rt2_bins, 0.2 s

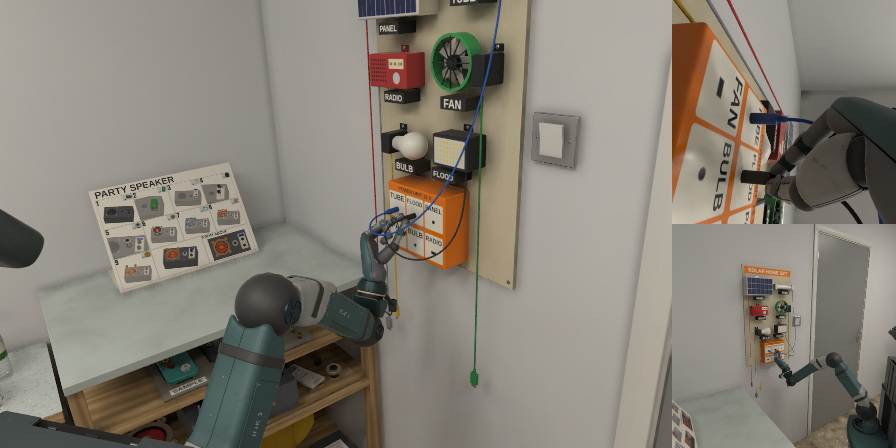R 663 -174 1048, 34 -69 64, 37 72 58, 0, tips 13 42 124, 16 58 127, 7 45 63. Base. Camera -365 -377 1454, 88 30 -36, 30 -95 -7

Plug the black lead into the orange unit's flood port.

0 126 131 130 128 128 128 255 128 128 128 128 128 128 128 128 128 128 128 128
